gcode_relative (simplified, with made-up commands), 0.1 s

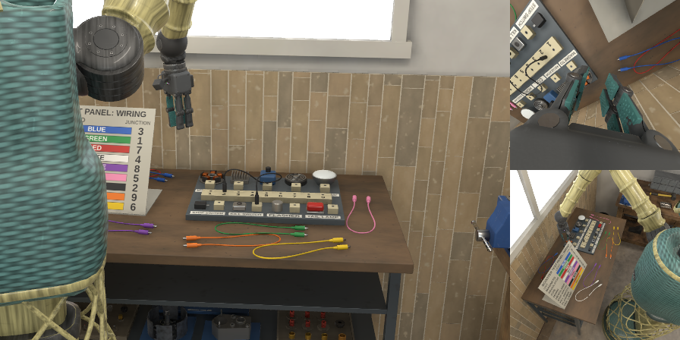R 698 -394 213, -1 -8 -100, 90 43 -5, 32. Base. Camera -1227 -275 775, 92 -16 -35, -17 -99 2

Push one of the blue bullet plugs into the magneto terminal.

G91 G1 X6.7 Y12.2 Z-6.8 A-3.9 B0.0 C-5.0 S31.6
